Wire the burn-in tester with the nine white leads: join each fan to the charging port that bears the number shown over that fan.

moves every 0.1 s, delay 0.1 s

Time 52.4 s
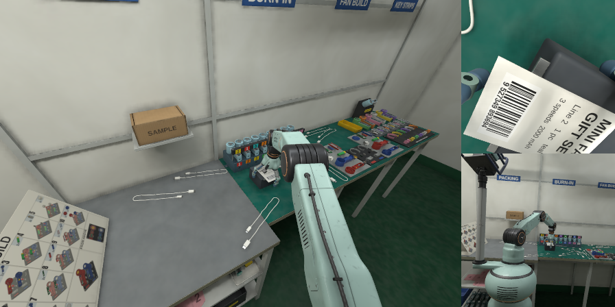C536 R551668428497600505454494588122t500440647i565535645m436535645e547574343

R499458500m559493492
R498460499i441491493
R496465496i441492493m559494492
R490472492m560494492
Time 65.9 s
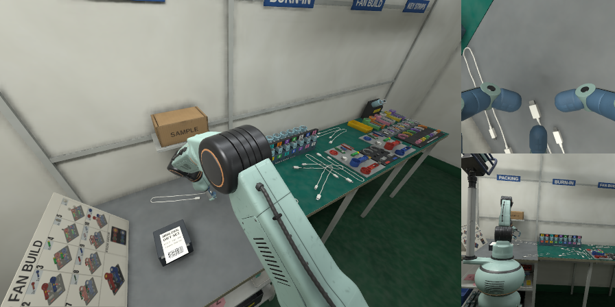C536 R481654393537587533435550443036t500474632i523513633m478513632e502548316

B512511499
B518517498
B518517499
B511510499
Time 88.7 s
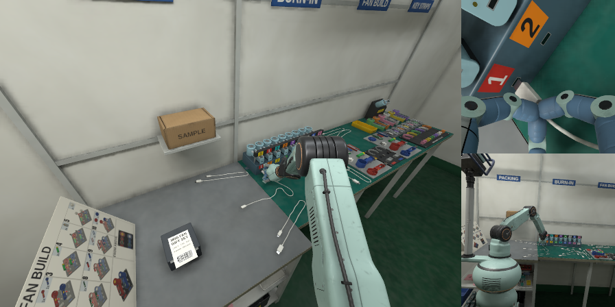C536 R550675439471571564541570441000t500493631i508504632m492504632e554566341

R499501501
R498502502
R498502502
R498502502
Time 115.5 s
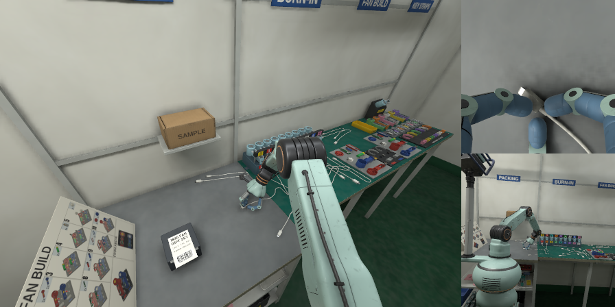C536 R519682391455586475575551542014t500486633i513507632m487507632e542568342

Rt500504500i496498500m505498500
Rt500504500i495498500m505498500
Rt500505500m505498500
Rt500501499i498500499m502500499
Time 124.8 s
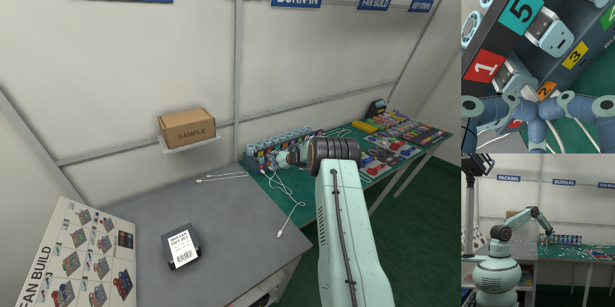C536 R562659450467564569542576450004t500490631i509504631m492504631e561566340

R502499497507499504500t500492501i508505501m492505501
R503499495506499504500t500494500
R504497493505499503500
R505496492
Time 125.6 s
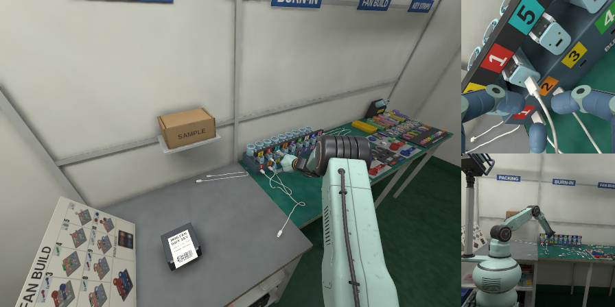C536 R565656445461552576536585461028t500478633i519511632m481511633e565564338

hold
hold
R501494496t500496500i503502500m497502500
R499488492499499500500
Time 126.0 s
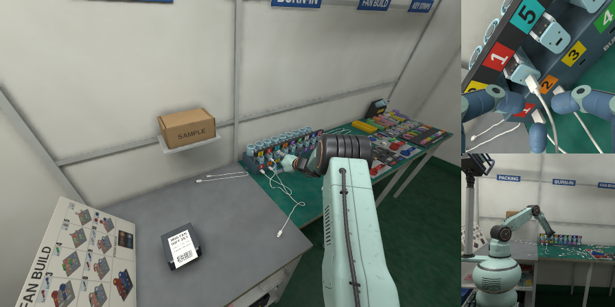C536 R565656444461552576537585461029t500478633i519511632m481511633e565563337

R490485489498496499500m497502500
R478488488496494497500
R464493489495492496500
R452500491493490496500
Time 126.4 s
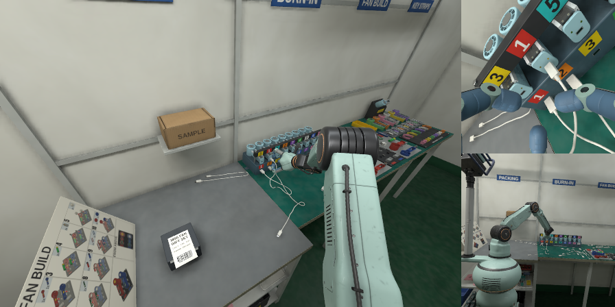C536 R559650439458556572541582460036t500474633i522513632m478513633e563557334

R446505493493489496500
R444508494493489496500
R442509494493490496500
R443510495493491497500
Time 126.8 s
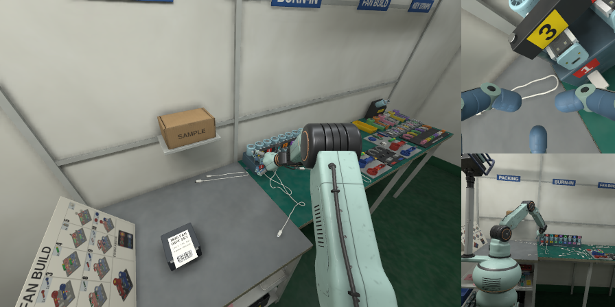C536 R535653436452565559552575460036t500474633i522513632m477513633e553554334

R443511494493492499500
R444511494493494500500
R444510492493494500500
R444509490494494500500
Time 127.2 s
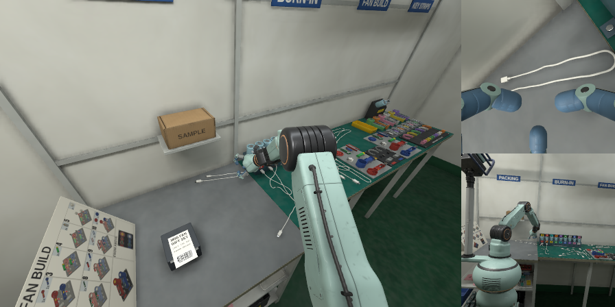C536 R510658433447571546558570458036t500474633i522513632m477513633e542557336

R444509489495494499500
R444509488495493498500
R445508489497493498500
R446508492498493498500
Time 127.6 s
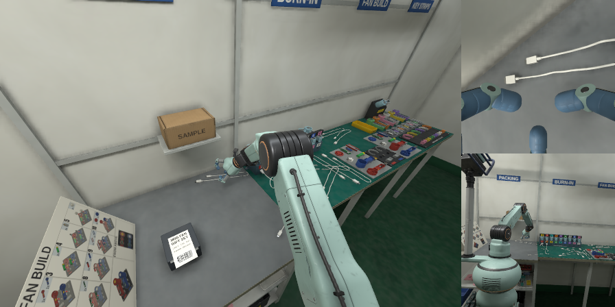C536 R485662428445576535564565459036t500474633i522513632m477513633e530561337

R453509498499494498500
R462508504499496499500
R475506507500498499500
R485505508
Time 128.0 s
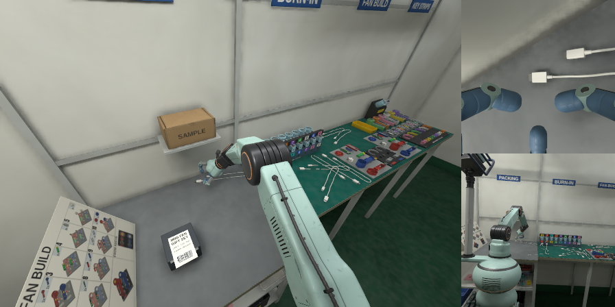C536 R466666428444578529568563463036t500474633i522513632m477513633e521568338

R492503505
R498501502
hold
hold
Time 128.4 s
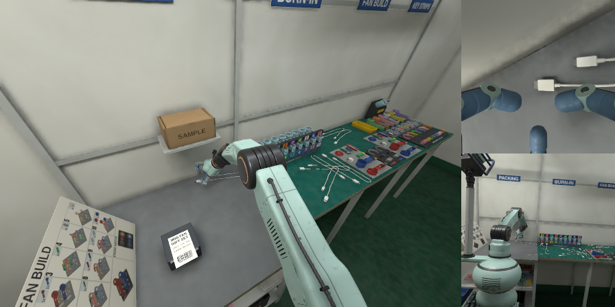C536 R463667430445578529569563463036t500474633i522513632m477513633e518573339

R497503502
R493507503
R489512505499501500500
R486515507
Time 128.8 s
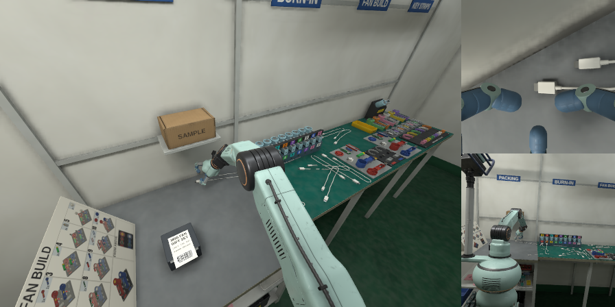C536 R461669431445578529569563463036t500474633i522513632m477513633e518575340

R484519508500501500500
R483519508
R487519506501501501500
R492517504
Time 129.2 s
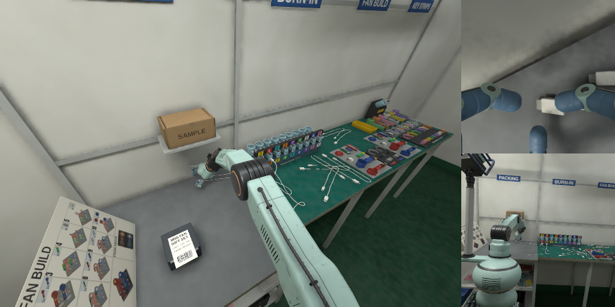C536 R454677434445578530568562462036t500474633i522513632m477513633e514586342

R496512502500501500500
R498509501
hold
R500505500i502501501
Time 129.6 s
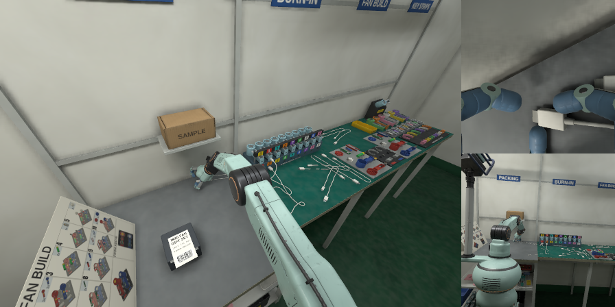C536 R453681435445578531568563461035t500474633i521512632m477513632e513592343

hold
Ri502502502
Ri503503502
R499503501
R499502501t500505500i497500502m504499501
Ri497499501
R500502500t500505500i496498500m504498500
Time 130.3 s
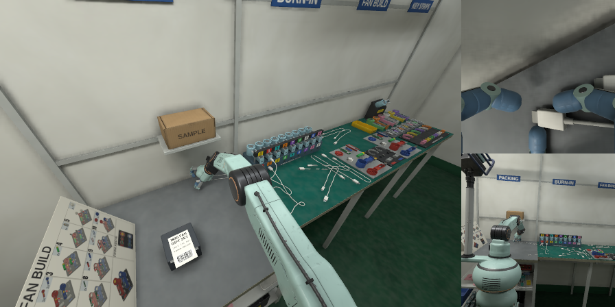C536 R453680435446578531568562461034t500475633i521512632m477512633e513592342

Rt500504500i495498500m505498500
R499502500t500503500i495498500m505498500
Rt500503500i495498500m505498500
Rt500503500i499501500m501500499
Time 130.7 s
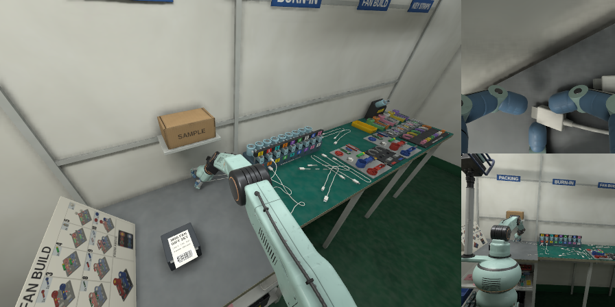C536 R453681435445578531568563461024t500481633i518509633m482510633e513592342

Rt500504500
Rt500504500
Rt500504500
Rt500504500
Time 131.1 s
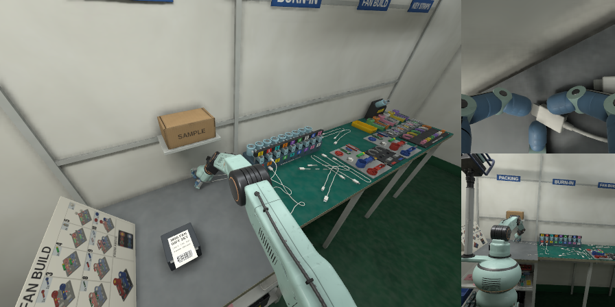C536 R453681435445578531568563461019t500485633i517509633m483509632e513593342

Rt500504500
Rt500504500
Rt500504500
Rt500504500
Rt500505500
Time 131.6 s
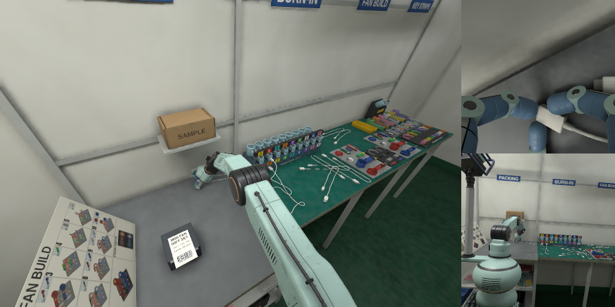C536 R453681435445578531568563461015t500491633i517509633m483509632e513592342

Rt500500499i499500500m501500500
Rt500501498i496498498m504498498
Rt500502497i492496496m507496496
Rt500505496i490496494m509495494
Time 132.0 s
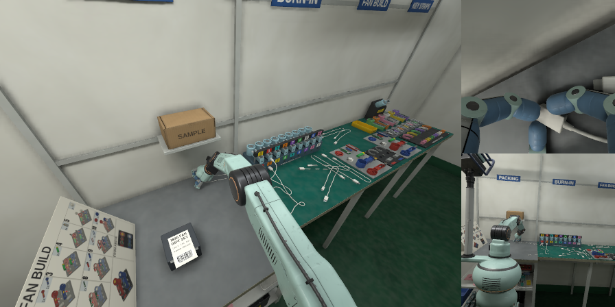C536 R453681435445578531568563461012t500494631i516508632m484509632e513592342

Rt500504497i492497495
Rt500502499
R500499500t500500501m509498495
R501497499t500499501i492500496
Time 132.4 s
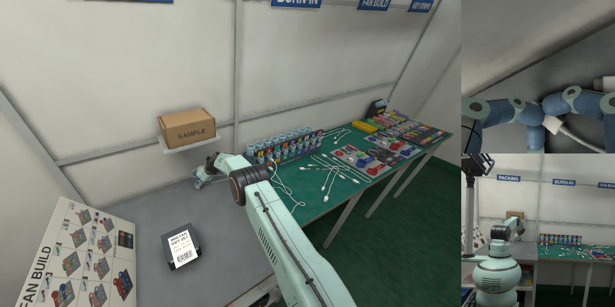C536 R453681435445578530568563461007t500498628i515505631m484506631e513593342

R502494497
R505495492
R508497487t500501499i492499496
R512498481500499500500
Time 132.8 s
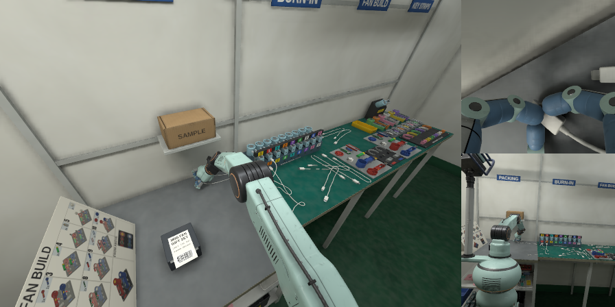C536 R455679432445578531568563461008t500497629i515505631m484507631e513588342

R515499475
R518500470500499500500
R520500468500499500500
R521500467
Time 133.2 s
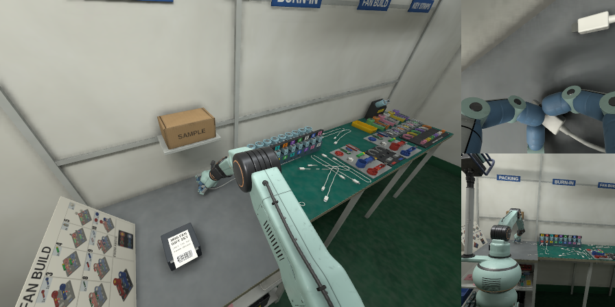C536 R461679421445578530568563462007t500498628i515505631m484507631e516575339

R522500467500499500500
R521501467500498500500
R520501467
R518500470
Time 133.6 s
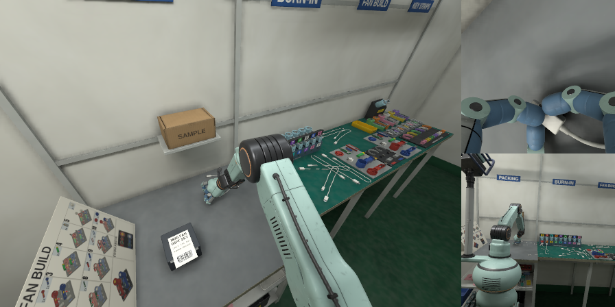C536 R471679407444577530568563464007t500498628i515505631m484507631e519563335

R516500474499499500500
R512501480
R509502486
R506504491
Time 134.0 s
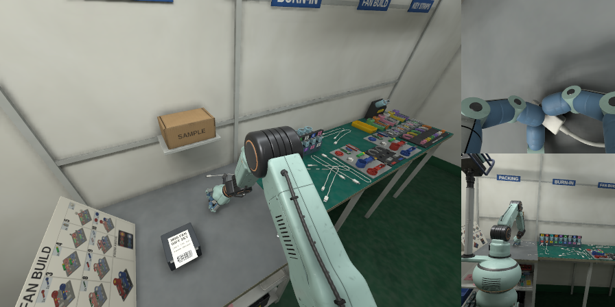C536 R477679396444578529569563464007t500498628i515505631m484507631e522557332

R502504496500499500500
hold
R500501500
hold
hold
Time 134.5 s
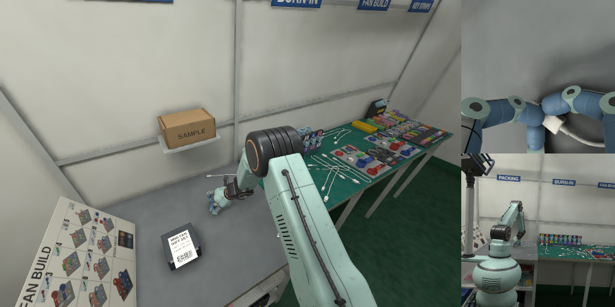C536 R478680394444578528569563464007t500498628i515505631m484507631e523556332

Ri494500497m506498497
Ri498500499m502499499
Rt500499500i501501500m499501500
Rt500496500i503502500m497502500
Rt500494500i505503500m495503500
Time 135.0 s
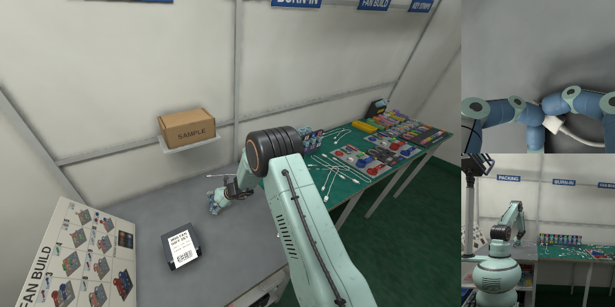C536 R478680394444578528569563464007t500498628i515505631m484506631e523556333

Rt500477503i513509503m487509504
Rt500478504i509508502m491507501
Rt500482503i506506501m496504500
Rt500492502i501503500m500502499
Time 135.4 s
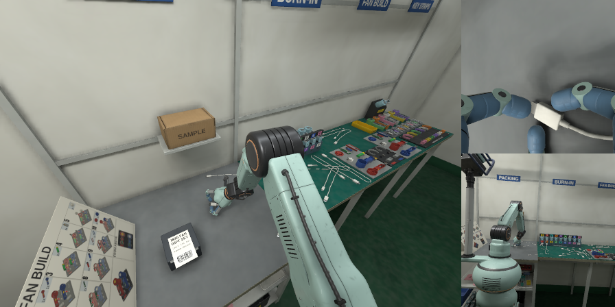C536 R478680394444578528569563464034t500479631i524511633m475513633e523556333

Rt500497501
Ri500502500
Ri500502500
hold
Ri500503500
Ri500503501m501501500
hold
R500500500
R500499500
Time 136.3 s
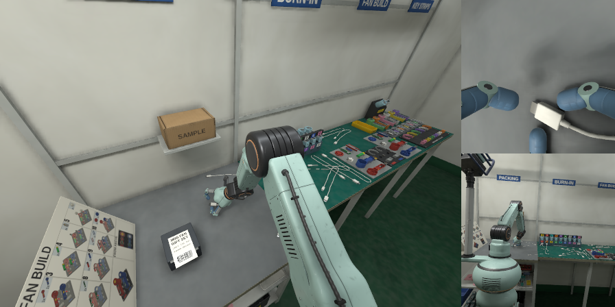C536 R478680394444578528569563464042t500471633i525514633m475515632e522556333

R500497500
R500493500
R501488500i501500500m500499500
R507481498i500499500
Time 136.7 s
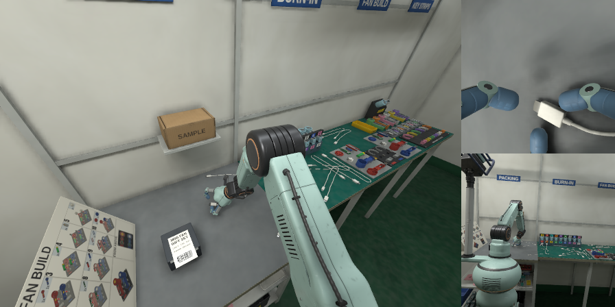C536 R478678394444578528569563464042t500471633i525516633m475515632e523555332

R513475496t500505500i496496500m504497500
R519474494
R522478494t500505500i496497499m504498500
R520485495t500499500i499499499m501500500
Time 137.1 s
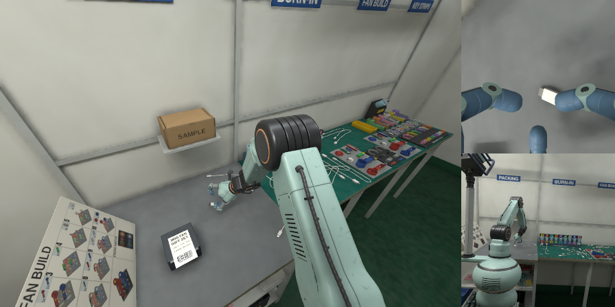C536 R484668393444577529569563464034t500475633i522513633m478513632e526547327

R514490496t500504497i492495495m508496496
R507495498t500502500i498499500m502499500
Rt500505498i492495496m508495496
Rt500500501i502501502m498501502
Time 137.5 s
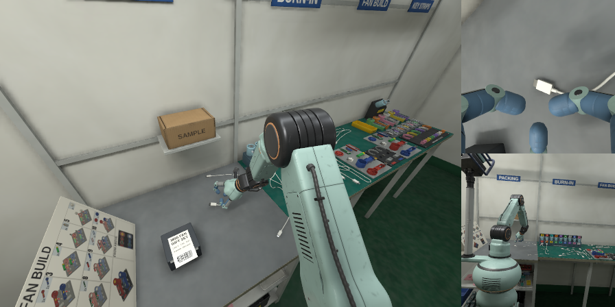C536 R489664391444577529569563464025t500478631i517510631m483510631e530543324

Rt500499501i502501502
R500499500
R502492499
R505485497
